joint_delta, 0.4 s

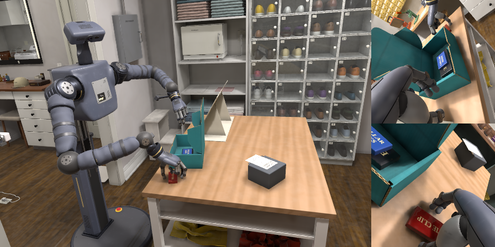R joints 28 35 -39 101 34 -65 16, 553 -167 858, 0 0 -100, 91 41 0, 63, tips 15 8 124, 24 86 125, 7 86 126, -10 40 66, -21 39 59. L joints 50 76 -68 126 69 -35 -15, 453 224 962, 28 0 -96, -46 88 -13, 30, tips 15 -24 124, 24 -70 125, 6 -70 125, -10 -40 66, -22 -39 60. Torso joints 749. Base. Camera 1027 -1155 1523, -35 87 -36, 94 34 -7

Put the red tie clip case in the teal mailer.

R499500500500499501501490t500505500i500495500m500495500r500500500l500500500 L500500500500500500500501t500500500i500500500m500500500r500500500l500500500 B500500500
